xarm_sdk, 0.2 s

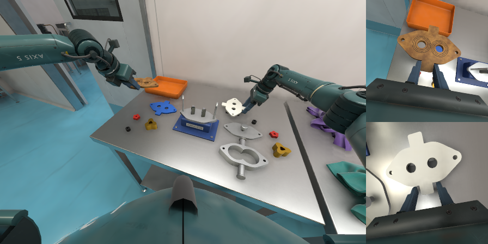R 635 -336 23, 10 27 -96, 94 -35 0, 46. L 588 211 181, 53 -20 -82, -35 -94 0, 29. Base. Head 0 45. Camera 111 0 437, 71 0 -70, 0 -100 0
right.set_servo_cartesian([635.2, -336.1, 23.1, -179.9, -16.9, 69.3])
right.set_gripper_position(354)
left.set_servo_cartesian([587.9, 211.2, 180.5, 179.9, -34.5, -20.5])
left.set_gripper_position(226)
base.move(0.0, 0.0, 0.0)
head.move(0.0, 44.7)

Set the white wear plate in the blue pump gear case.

right.set_servo_cartesian([635.1, -336.0, 23.2, -179.9, -16.9, 68.8])
right.set_gripper_position(45)
left.set_servo_cartesian([587.6, 210.7, 181.1, 179.9, -34.6, -20.5])
left.set_gripper_position(0)
